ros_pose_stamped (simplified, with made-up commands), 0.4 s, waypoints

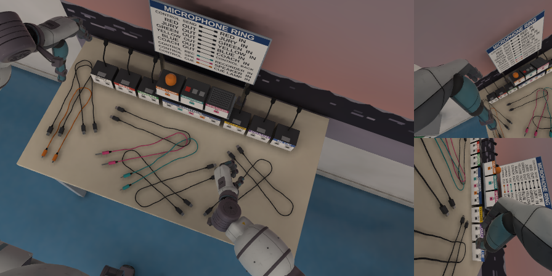R 607 -262 143, 57 -42 -70, 67 73 11, 19, tips 22 29 153, 23 83 155, 8 54 93. L 630 297 595, 0 0 -100, -100 0 0, 119, tips 22 14 152, 30 -130 154, 6 -130 154. Base. Camera 218 -181 1477, 34 5 -94, 34 -94 7
right_pose: {position: {x: 0.6066, y: -0.2623, z: 0.1431}, orientation: {x: 0.355, y: 0.851, z: -0.092, w: 0.376}}
right_gripper: {position: 0.0189}
right_thumb: {thumb_x: 0.0216, thumb_y: 0.0293, thumb_z: 0.1533}
right_index: {index_x: 0.0229, index_y: 0.0829, index_z: 0.1547}
right_middle: {middle_x: 0.0081, middle_y: 0.0543, middle_z: 0.0928}
left_pose: {position: {x: 0.6304, y: 0.2975, z: 0.5946}, orientation: {x: 0.707, y: -0.707, z: 0.000, w: 0.002}}
left_gripper: {position: 0.1190}
left_thumb: {thumb_x: 0.0215, thumb_y: 0.0137, thumb_z: 0.1519}
left_index: {index_x: 0.0299, index_y: -0.1296, index_z: 0.1536}
left_middle: {middle_x: 0.0058, middle_y: -0.1301, middle_z: 0.1545}
base: {forward: 0.0000, left: 0.0000, turn_left: 0.000}

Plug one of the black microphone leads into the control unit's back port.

right_pose: {position: {x: 0.6232, y: -0.1955, z: 0.1155}, orientation: {x: 0.400, y: 0.830, z: -0.092, w: 0.379}}
right_gripper: {position: 0.0132}
right_thumb: {thumb_x: 0.0217, thumb_y: 0.0345, thumb_z: 0.1530}
right_index: {index_x: 0.0233, index_y: 0.0799, index_z: 0.1545}
right_middle: {middle_x: 0.0091, middle_y: 0.0543, middle_z: 0.0928}
left_pose: {position: {x: 0.6304, y: 0.2977, z: 0.5951}, orientation: {x: 0.707, y: -0.707, z: 0.001, w: 0.002}}
